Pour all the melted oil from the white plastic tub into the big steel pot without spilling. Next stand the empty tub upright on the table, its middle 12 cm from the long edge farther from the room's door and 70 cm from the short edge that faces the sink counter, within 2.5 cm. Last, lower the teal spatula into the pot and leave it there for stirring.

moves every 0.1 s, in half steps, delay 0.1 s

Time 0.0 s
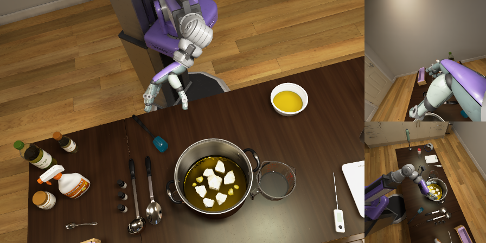C562 R458697363500552415400503502093t515490622i521603619m504605623r487605619l472601598e481686428

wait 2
Ri501500500r500493502l500498501
Ri502500500m501500500r500464501l501481507
Rm502500500r501442485l504457503
Rm502500500r503439464l509440482
Ri501500500r504461462l509452467
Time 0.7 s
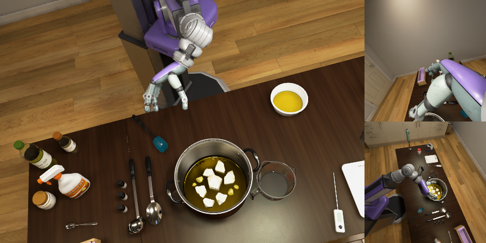C562 R458696363500552415400503502093t515490622i523603619m505605623r487558615l474571605e481686428

Rr503484472l507474470
Rl503492484
Rl502498495
R500494500r500499498l501500498
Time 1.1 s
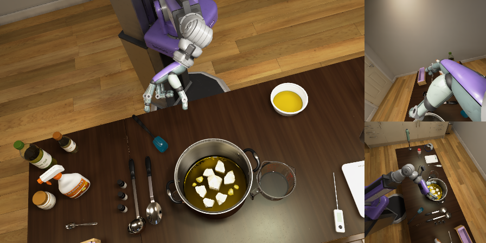C562 R458696363500552415400503502093t515490622i524603619m506605623r491532580l481532572e481686428

R500480500r500500498e500480500
R500464500r500500498e500464500
R499452502e500452500
R499446502e500448500
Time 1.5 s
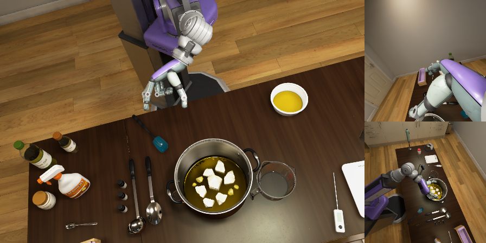C562 R458691363500552415400503502093t515490622i524603619m506605623r491532578l482533571e481679428

R500444500e498444499
R500450500e501452498
R500456500e502456501
R500470500e500468500
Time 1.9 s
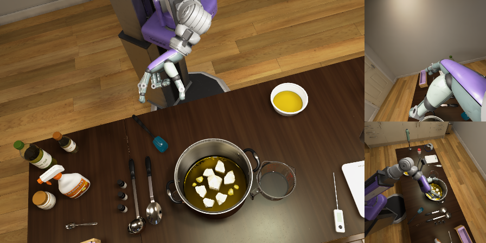C562 R458680363500552415400504503093t515490622i524603619m506605623r491532578l482533571e481668428

R500486500
hold
hold
hold
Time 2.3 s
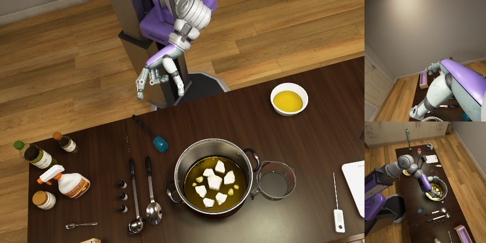C562 R458678363500552415400503502093t515490622i524603619m506605623r491532578l482533571e481666428

hold
R510504500502498501500t500502500i500499500m500498500
R523514499503496502500t500505500i500496501m500495500
R541528497507492505500t500508500i500493502m500492500
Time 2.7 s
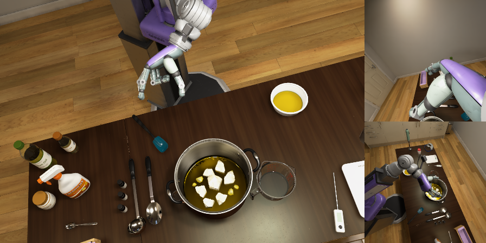C562 R460679363500553415400503501093t515492622i524602619m506603623r491532578l482533571e482667428

R559538495508490506500t500510500i500491503m500490500
R578552493512486508500t500511500i500491503m500489500
R594562494514482507500t500511500i500491502m500489500
R602570500516480509500t500511500i500492501m500489500
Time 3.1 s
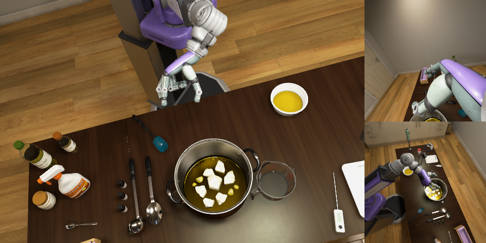C562 R476690361505560420400498492071t515505622i524591623m506590623r491532578l482533571e492674427

R606572505517480511500t500509500i500491500m500489500
R607574510515480513500t500507500i500490500m500489500
R609574514515478513500t500505500i500489500m500489500
R605574521514478512500t500505500i500494500m500495500
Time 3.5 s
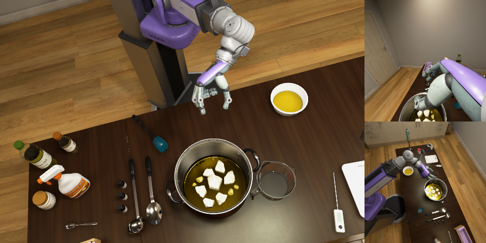C562 R499706363510569428403490477048t515515622i524579623m506576623r491532578l482533571e508685429

R603574527514478512500t500506500i500495500m500496500
R603576534515478513500t500507500i500496500
R599574536515480513500t500506498i499493499m500493498r500499498l501500499
R597576542514478515500t500496500i500499500m500499500r500500499l501500500
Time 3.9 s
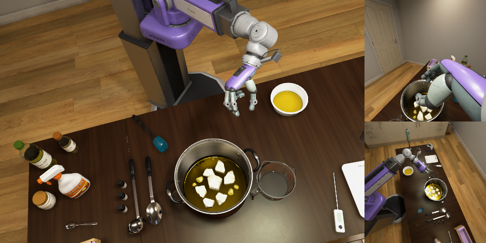C562 R521723370512577437409483462035t515522622i524572623m506571623r492532578l482533570e523697434

R594574547513478513500t500498500i501500500
R591574555511478515500t500501501i500502501l500500501
R587576560511478515500t501518496i499493499m500493498r500499498l500500499
R584576565513478516500t500502500i499500500m500501500r500499500l500500501
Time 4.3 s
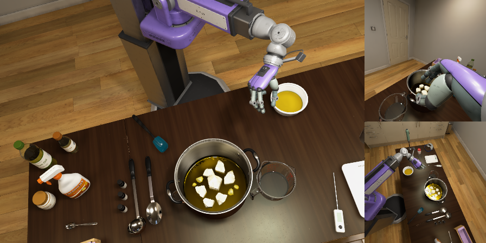C562 R541739382512583445419476447031t515525622i523571623m506570623r492531578l482532570e537709443

R580576567512478518500t500499500i500501500
R578576573509476518500r500500501
R573576577509476518500
R567576580509476518500
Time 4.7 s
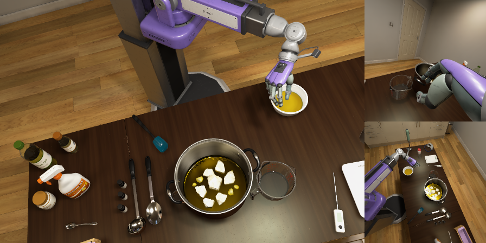C562 R558756397508588452432470433033t515524622i523572623m506572623r492531579l482532571e548722456

R562576583509476518500
R558576588509476518500
R553576592506476519500
R547578598505476521500
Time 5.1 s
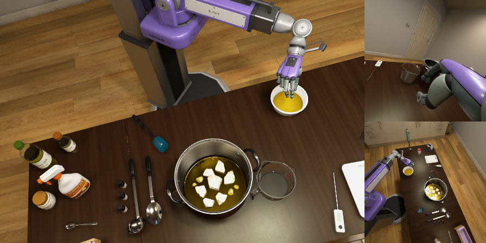C562 R570773416503590457450464421034t515524622i523572623m506572623r492531579l482532571e557735471

R540576598505476521500
R534574596505476521500
R527570591506476519500
R521560580505480518500
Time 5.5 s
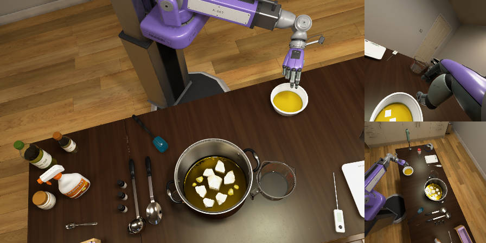C562 R578789436496591459470460413034t515524622i523572623m506572623r492531579l482532571e561748488

R515548566503484514500
R509534547502488508500
R504522529503492507500
R501508513
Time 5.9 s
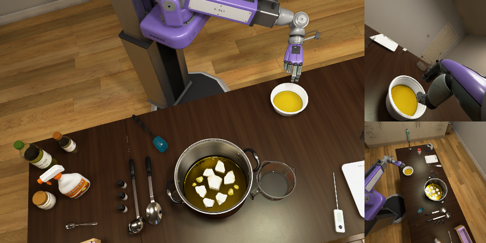C562 R580797447492591459482458411034t515524622i523572623m506572623r492531579l482532571e562755497

hold
hold
hold
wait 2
R497498498
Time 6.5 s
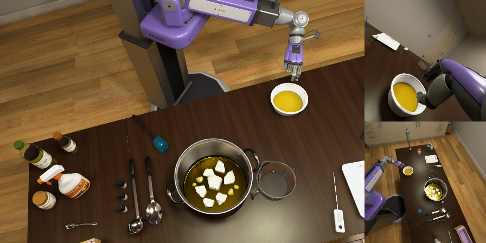C562 R581797448492591460482459410034t515524622i523572623m506572623r492531579l482532571e562755498

hold
hold
hold
R497506501
R496516502
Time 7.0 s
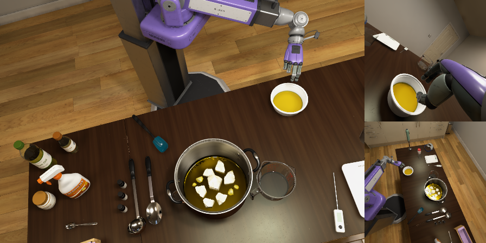C562 R580798448492591460482459410034t515524622i523572623m506572623r492531579l482532571e562755498

R498532503
R498544506
R498552506
R498554506
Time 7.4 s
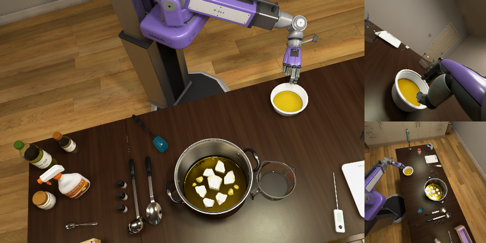C562 R580806449492591460482459411034t515524622i523572623m506572623r492531579l482532571e562763499

R499552504
R498548503
R497544501
R497542501
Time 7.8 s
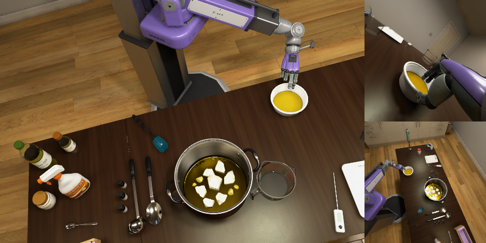C562 R580817450492591460482459411034t515524622i523572623m506572623r492531579l482532571e563772499

R497540501
R498534499
R498524499
R498516499
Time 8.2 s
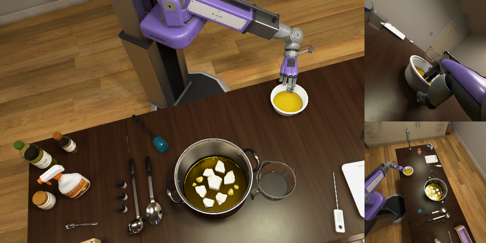C562 R580825450492591460482459411034t515524622i523572623m506572623r492531579l482532571e563779499

R498508499
R498502499
hold
Rt500503500i500495500m500497500
Rt500504500i500494500m500495500
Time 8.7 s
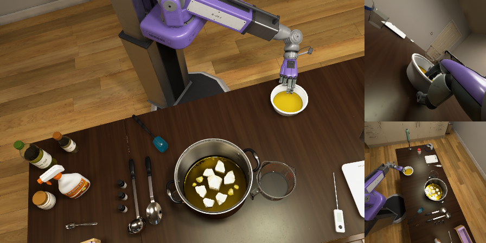C562 R580826450492591460482459410032t515524622i523571623m506572623r492531578l482532571e564779499

Rt500504500i500494500
Rt500504500i500494499m500495500
Ri500494499m500495500
Rt499503500i500495499m500495500
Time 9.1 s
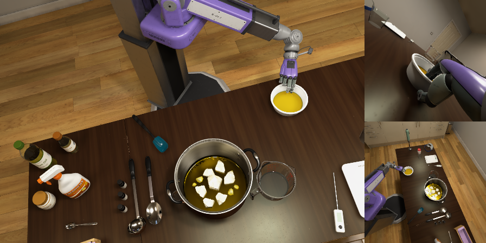C562 R580826450492591460482459410020t516529622i523562622m506565623r492531578l482532571e564779499

Rt499503500m500495500
Rt500504500m500495500
Rt500504500m500495500
Rt500504500m500495500
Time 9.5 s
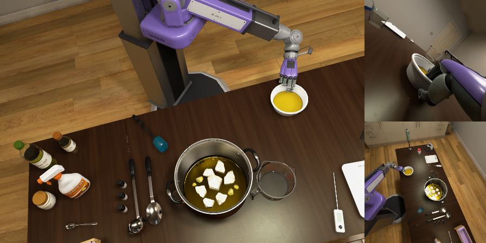C562 R580826450492591460482459410012t515533622i523560622m506559623r492531578l482532571e564779499

Rt500504500m500495500
Rt500504500i500505501m500495500
Rt500504500m500495500
Rt500504501m500500499
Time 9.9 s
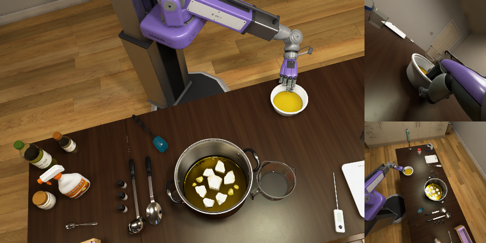C562 R580826450492591460482459410007t515538622i523563623m506555624r492531578l482532571e564779499

Rt500504500i500501500
Rt500503499i500498500m500495498r500500499l501500500
Rt501510495i499493499m500490497r500499497l501500497
Rt502518491i499490497m499486494r500499496l502499496
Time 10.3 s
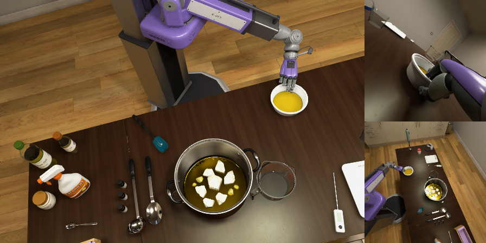C562 R580826450492591460482459410004t515540622i523562623m507554623r492531578l482532570e564779499

Rt503520490i499490497m498486493r500499496
Ri499493498m498485493r500499496l502499496
Rt502519491r500499496l502499496
Rr500499496l501499496
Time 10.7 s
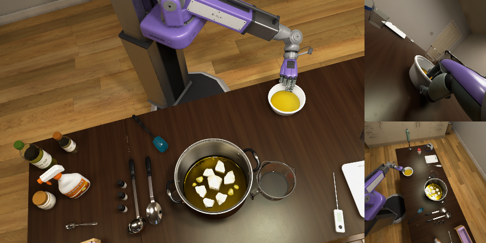C562 R580826450492591460482459410000t516541621i522558622m503552623r492530573l483531565e564779499

Rm502488494r500499496l501499496
R498496499r500499496
R498490499r500499496l501500497
R498482499t501520490r500499496
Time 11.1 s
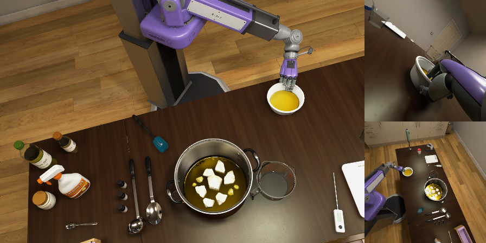C562 R580825450492591460482459410000t516541621i522558622m502551623r492528569l484530560e564779499

R497474498
R496466492i499493498r500500497l500501499
R493458485
R489452478
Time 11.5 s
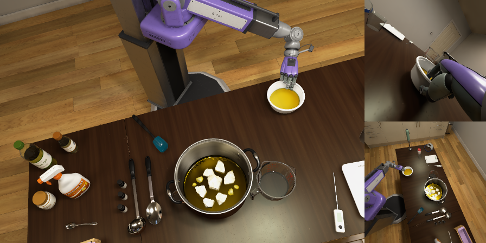C562 R580819449492591460482460410000t516541621i522558622m502551623r492528566l483530558e563773498

R484444470498502499500t500520490m503488493r499500497l500501499
R481438460
R477434453
R470434445499504502500t498519491m500490495r500501498
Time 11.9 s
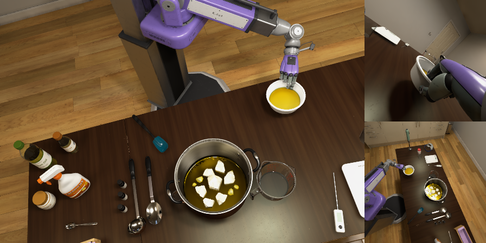C562 R576806441492592461481460410000t517541621i522558622m506551623r492528564l483531556e559762492

R464434439
R460436434497504501500m498491495
R456438433498504499500
R453440434498504499500
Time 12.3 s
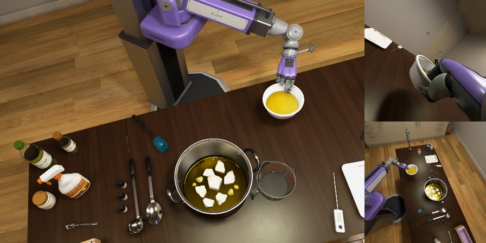C562 R568793427490592461478460411000t516541621i522557622m506552623r492529564l483531556e552751481

R450442434497504501500
R447444432497504501500m499489494
R444448433497504501500
R444452433497504501500
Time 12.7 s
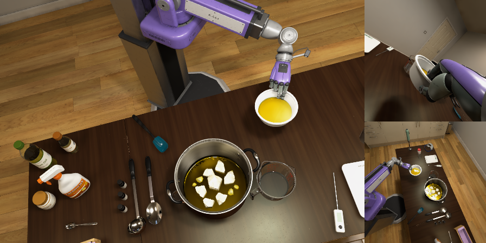C562 R557782413490592462476460411000t516541621i522557622m505552623r492529564l483531556e544742470

R441454430497506501500
R441460430497506501500
R437464430497506501500
R437472430
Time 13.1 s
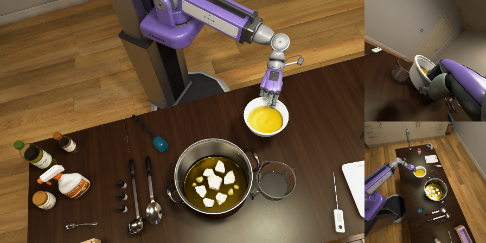C562 R545774399488592462473460413000t515541621i522557622m504552623r492529564l483531556e535735458

R436476427497504501500
R434480426497506501500
R434486426497506501500t498518491m501487493
R433490428497506501500
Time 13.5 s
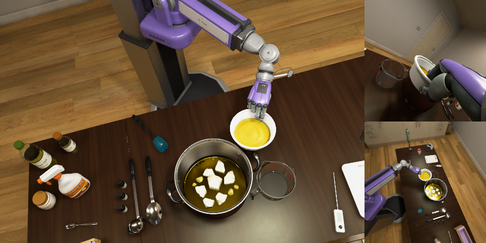C562 R531770383487592462470460414000t515541621i522557622m503552623r492529564l483531556e525732445

R433494428
R435498429499504502500t499519491m503486492
R435500432499506502500
R440502439m502488493
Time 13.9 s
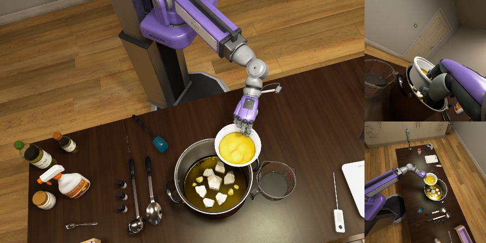C562 R517769368485592463467460415000t515540621i522557622m506552623r492529564l483531556e516732432

R449502448497504501500t498519491i500494498m499490495
R457502456m498491495
R464502464
R471502475497502501500
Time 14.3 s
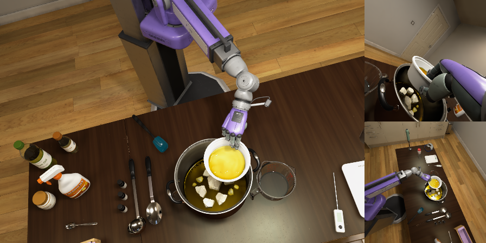C562 R507770358484592463465460415000t514541621i523556621m506553624r492529564l483531556e509733424

R478500483m499487493
R488500489500502500500
hold
Rm497488494
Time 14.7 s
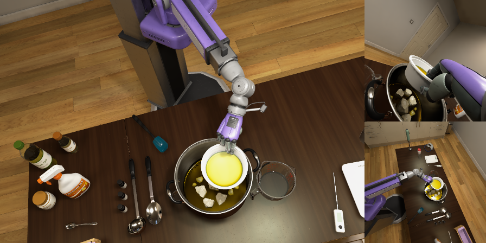C562 R504770355484592463464460416000t514541621i523556621m509554624r492529564l483531556e507733421

R499496502497500501500
hold
R499498502t500518492m497487494
R502498501499500497500
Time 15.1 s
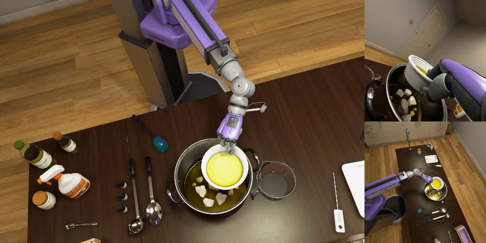C562 R504770355484591462464459416000t514541621i523556621m509554624r492529564l483531556e507733421

R503494502500500493500
R506490502501500488500
R509488501502500479500t501519492i499496499m496486493
R509486501503500471500
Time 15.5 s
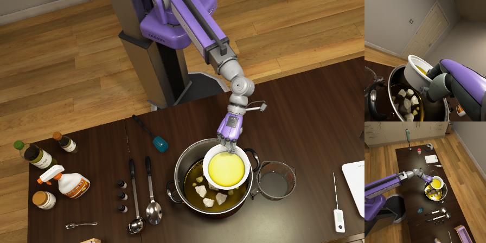C562 R506769355493593464460464416000t514541621i523556621m509554624r492529564l483531556e506731421

R509482501504500466500
R509480501504500462500
R504484501504500462500t502519491i500494498m496486492
R500486500503500463500
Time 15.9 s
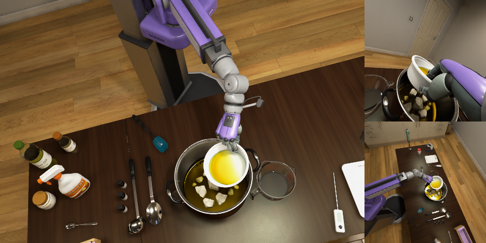C562 R509766356517593467452478415000t515541622i522557622m508553624r492529564l483531556e500726420

R497488501502500465500
R493490500503500468500
R492492502503500471500
R490492500502500472500
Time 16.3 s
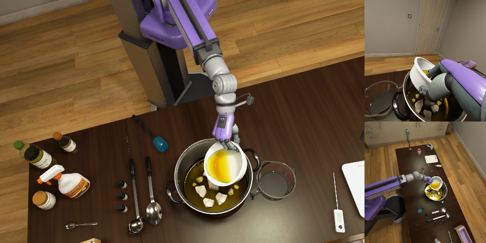C562 R509764356539587469449493414000t515541621i523558622m504552623r492529564l483531556e492724420

R490492500502500472500
R488492499503498475500
R486492500503498475500
R486490500503500475500
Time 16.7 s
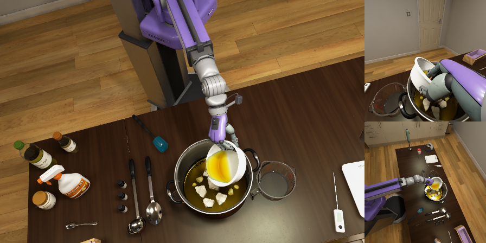C562 R507763355556578471449505414000t515541621i523558622m504551623r492529564l483531556e484724420

R486490500503500475500t500518491i498491497m502489494
R486490500503500475500
R484490499503500475500
R481490499503500475500t498519491m497492496
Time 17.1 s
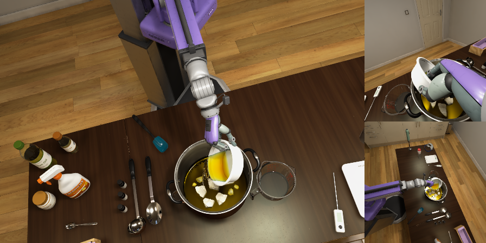C562 R505760355569567473451516414000t517541621i522558622m508551623r492529564l483531556e477724419

R479492498503500475500
R479492498503500475500
R479494498502500472500
R477494499502500472500t498518491m498490495
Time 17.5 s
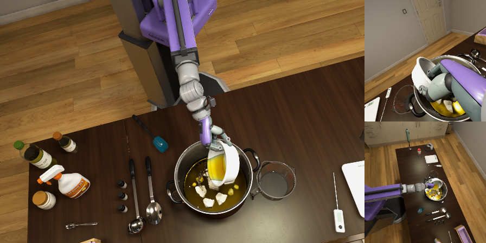C562 R501759355581552474455527415000t516541621i522558622m507552623r492529564l483531556e469726418

R472494498503500471500
R468492497504500469500
R465492498505500465500
R463488497503500463500
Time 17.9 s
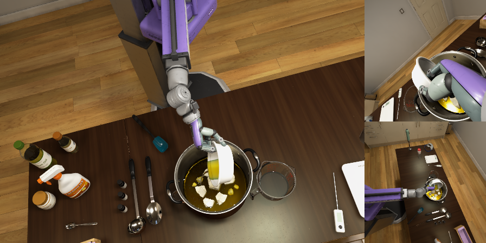C562 R495757354591533475463539416000t516541621i522558622m505552623r492529564l483531556e459730417

R460488495504500462500
R459488496504498462500
R457488495504498462500
R461488497505500465500
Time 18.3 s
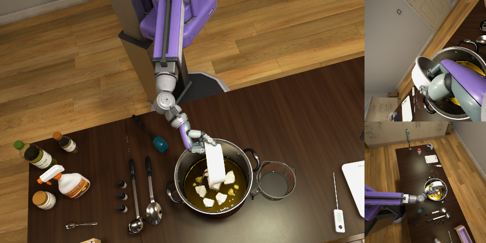C562 R487753353597507476476550417000t515541621i522558622m505552623r492529564l483531556e448735415

R466490496504500469500
R475490497503500475500
R482494498502500482500t498517492
R490498500500500490500
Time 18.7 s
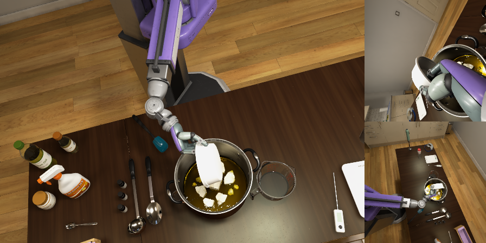C562 R481751352597490476486556419000t515541621i522557622m505552623r492529564l483531556e441739413

hold
R500498500501500498500
hold
hold
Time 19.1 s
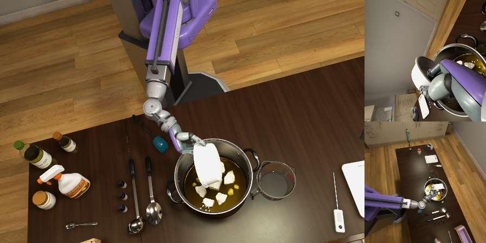C562 R480751352596488476487557419000t515541621i522557622m505552623r492529564l483531556e441740413

hold
hold
hold
hold
